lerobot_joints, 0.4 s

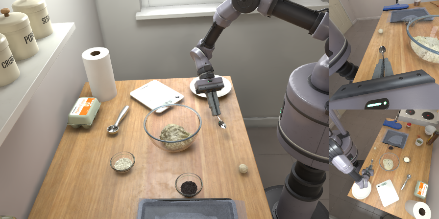R joints -3 66 87 12 87 -9, 385 172 55, -58 55 -61, 65 76 6, 6. Torso joints 252. Camera 2 1019 813, 47 -62 -62, -82 -56 -6
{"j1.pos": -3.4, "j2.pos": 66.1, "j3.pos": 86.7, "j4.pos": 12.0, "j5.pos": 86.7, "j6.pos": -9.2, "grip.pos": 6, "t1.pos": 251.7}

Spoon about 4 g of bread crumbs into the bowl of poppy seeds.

{"j1.pos": -8.0, "j2.pos": 56.7, "j3.pos": 89.9, "j4.pos": 9.8, "j5.pos": 86.0, "j6.pos": -17.3, "grip.pos": 0, "t1.pos": 251.7}
